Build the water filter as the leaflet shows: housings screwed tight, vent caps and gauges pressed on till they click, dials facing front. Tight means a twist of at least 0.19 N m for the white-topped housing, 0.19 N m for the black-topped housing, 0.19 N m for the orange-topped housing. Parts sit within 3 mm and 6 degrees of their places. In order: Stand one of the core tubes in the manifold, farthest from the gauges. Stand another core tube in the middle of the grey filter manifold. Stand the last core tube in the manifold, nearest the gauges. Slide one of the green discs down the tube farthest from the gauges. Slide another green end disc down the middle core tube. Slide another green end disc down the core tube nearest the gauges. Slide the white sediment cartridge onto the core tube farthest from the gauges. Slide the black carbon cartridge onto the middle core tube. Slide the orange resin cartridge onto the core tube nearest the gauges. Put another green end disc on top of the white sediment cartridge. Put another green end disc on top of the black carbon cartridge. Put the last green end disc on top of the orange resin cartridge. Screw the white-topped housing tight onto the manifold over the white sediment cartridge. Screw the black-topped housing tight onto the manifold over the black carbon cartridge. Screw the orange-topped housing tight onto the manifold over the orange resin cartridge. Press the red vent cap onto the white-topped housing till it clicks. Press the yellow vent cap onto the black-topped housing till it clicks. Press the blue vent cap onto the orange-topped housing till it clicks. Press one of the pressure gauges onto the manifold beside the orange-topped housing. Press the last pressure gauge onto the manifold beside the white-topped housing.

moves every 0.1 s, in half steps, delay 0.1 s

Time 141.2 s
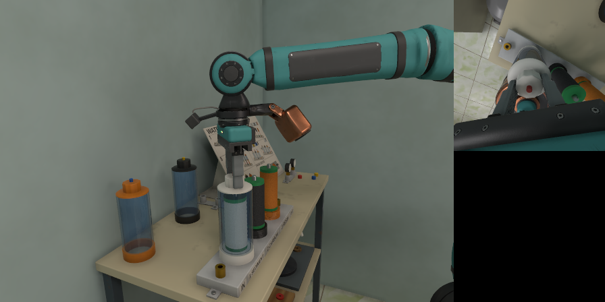C512 R503551401500600500475500597046

hold
R504496501
R504484501
R504466501
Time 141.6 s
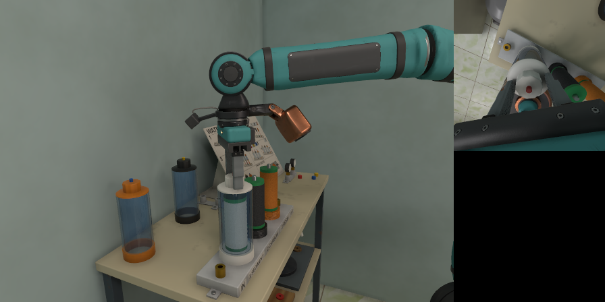C512 R502551401500600500478500597054

R506446502500494500500
R507436504500484500508
R514444510500460500500
R521458514500432500500
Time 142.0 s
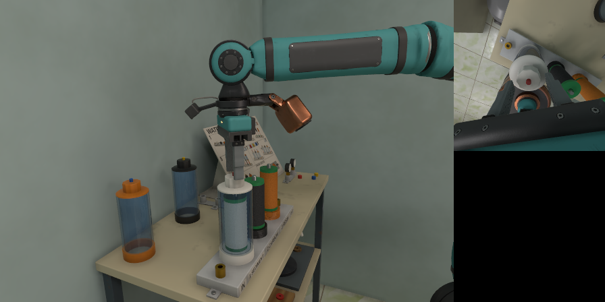C512 R503544402500600500475500597061

R527476521500412500500
R531490524500400500500
R532496524499396502500
R532500524499394502500
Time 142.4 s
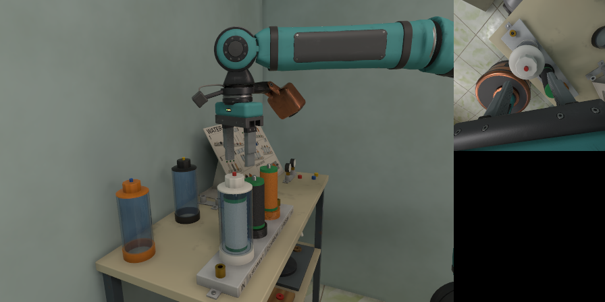C512 R506540405501600500437501577062

R532500524501394502500
R528502525502394501500
R523500528502394501500
R516500532500394500500
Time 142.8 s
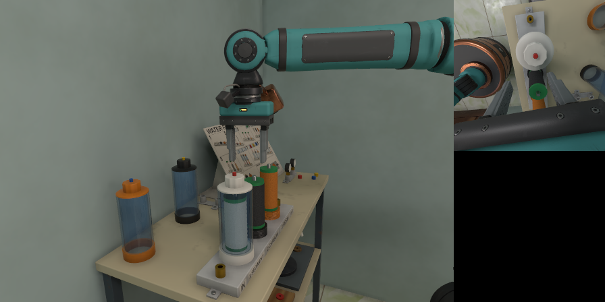C512 R511540409500600500404500528062

R508500538500394500500
R498500541500394500500
R488500547501394502500
R481500551499396502500
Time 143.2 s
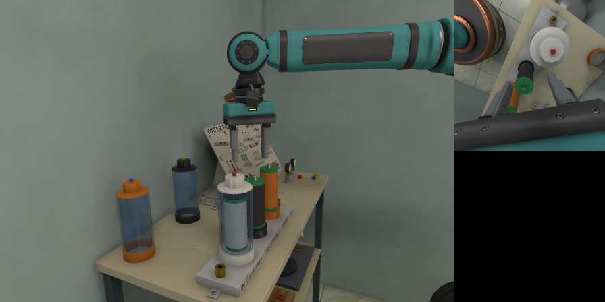C512 R512541415501600500408501461062

R471500556499396502500
R462500560500396500500
R452502565502394501500
R444502571499394502500
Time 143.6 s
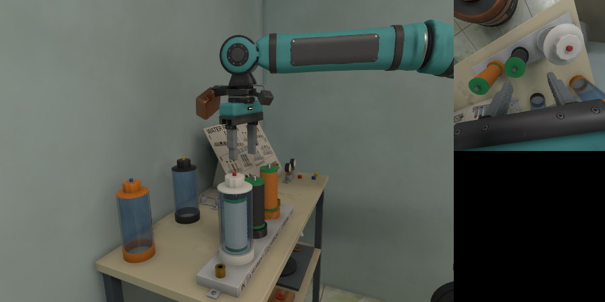C512 R507541423500600500440500420062

R434502576499394502500
R424500580499394502500
R417500584500394500500
R412500587500394500500
